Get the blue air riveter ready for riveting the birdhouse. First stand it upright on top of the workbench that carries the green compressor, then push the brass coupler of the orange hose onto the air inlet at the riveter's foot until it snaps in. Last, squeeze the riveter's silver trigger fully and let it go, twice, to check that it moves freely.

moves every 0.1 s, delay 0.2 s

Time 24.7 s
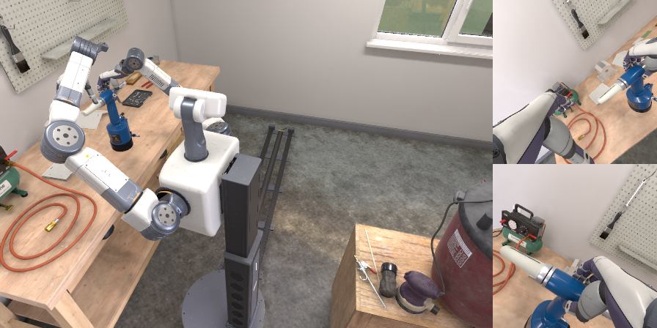C541 R348677567474595485405478522037t515520625i520573626m503572626r487566621l472569609e439697581 L353646506500600500594500466096t515512623i521394624m504394625r487393622l472396602e379631420

hold
hold
hold
hold
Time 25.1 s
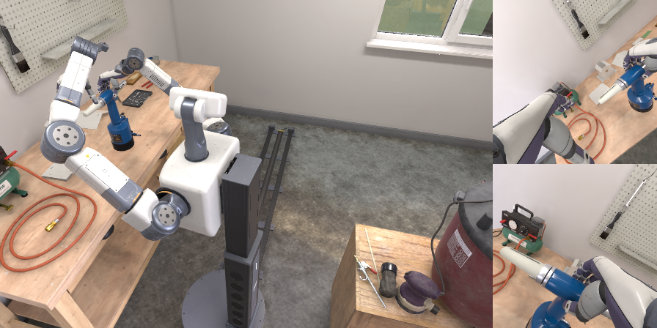C541 R348677567475596485405478522037t515520625i520573626m503572626r487566621l472569609e439697581 L353646506500600500594500466096t515512623i521394624m504394625r487393622l472396602e379631421

R503493498
hold
hold
R502494497500503500500 L501506490501504500500t500491501i500509501m500509500r500510500l500507504
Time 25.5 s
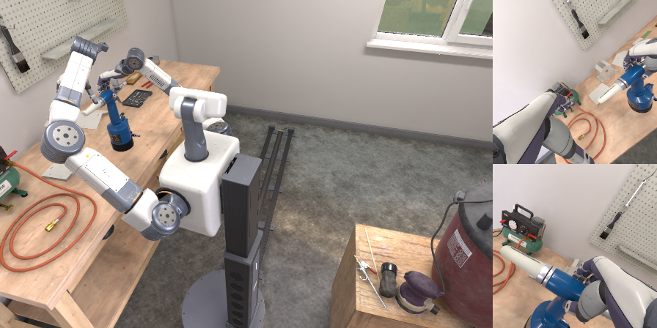C541 R348677567475595485405478522037t516520625i520573626m503572626r487566621l472569609e439697581 L353646506500600500594500466096t515512623i521394624m504394625r487393622l472396602e379631420

R501494494500505500500 L500514480501509500500t500489501i500512501m500512500r500512500l500509505
R500495491501507500500 L498522467501514499500t500487501i500514501m500512500r500512500l501509504
R499494489501509500500 L496528459502517499500t500488500i500511500m500512500r500512500l501510504
R499495489501510500500 L496532455502519498500t500488500i500511500m500512500r500512500l500508503
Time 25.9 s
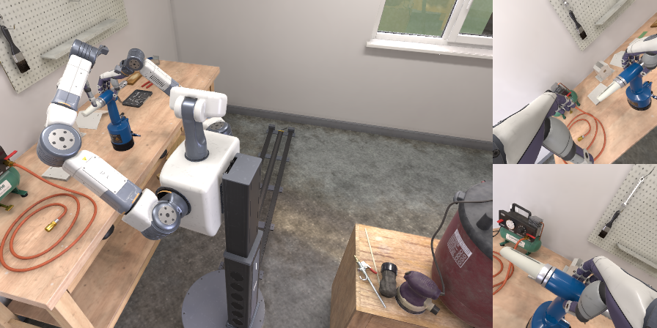C541 R348678567474595486406478528037t515520625i520573626m503572626r487566621l472569609e439697581 L353651501501600501590500456080t515501624i521407626m504405625r488405622l472404607e373634411

R498495489500511500500 L496533455502521498500i500503500m500502500r500506500l500505502e479533442
R499496489500511500500 L497533456501521499500t500496500i500502500m500503500r500503500l500505500
R499495490500511500500 L496533457502521499500t500490500i500505500m500503500r500502500l500503500
R500496489501511500500 L497533457502521498500t501479497i500512499m500508499
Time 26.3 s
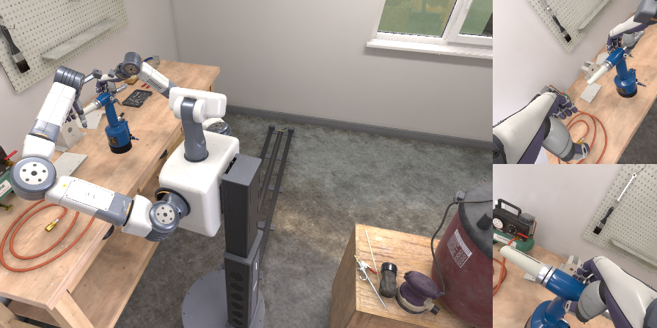C541 R346679563472596490411478539037t516520625i520573626m503572626r487566621l472569609e436697579 L350663486503600503577500436061t515490624i521415626m504413625r488415622l472412609e364647388

R499495490501511500500 L495533456501521498500t500497500i500501500m500501500
R499496489501511500500 L495532456501521498500t500508500m500500501
R499496489500511500500 L495532457501521498500t499513501m500499500e507535456
R499496489500511500500 L495531458501520498500
